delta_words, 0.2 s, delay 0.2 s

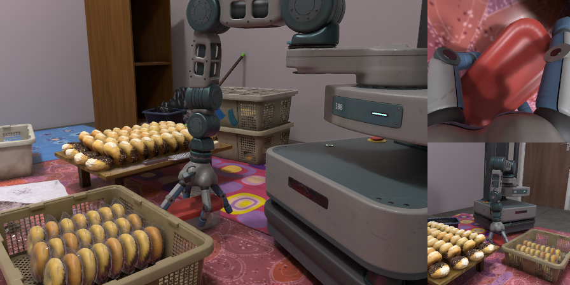R -61 438 960, -12 99 -5, -46 -1 89, 71, tips 0 -47 156, 112 0 148, 0 43 156, -113 0 147. Camera 476, 0 23 97, 100 1 0

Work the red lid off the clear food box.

R right 8 away 4 tipnear 2 ccw 3 tipleft 3 close 15t500530489i497500502m500455477r507500505
